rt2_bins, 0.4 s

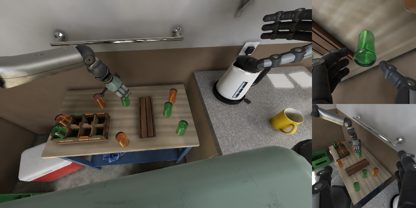R 353 -328 544, 57 69 -44, 79 -61 7, 126, tips 0 -75 145, 23 74 147, 0 74 147, -23 74 147. L 630 97 121, 15 -25 -96, 79 62 -4, 61, tips 0 40 145, 23 -38 146, 0 -38 146, -23 -38 146. Base. Camera 123 -15 711, 54 -10 -83, -19 -98 0

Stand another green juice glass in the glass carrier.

0 128 128 128 128 128 128 0 128 128 128 128 128 128 128 128 128 128 128 128 128 128 115 128 128 128 161 128 124 128 128 132 128 128 132 128 128 132 128 128 128 128
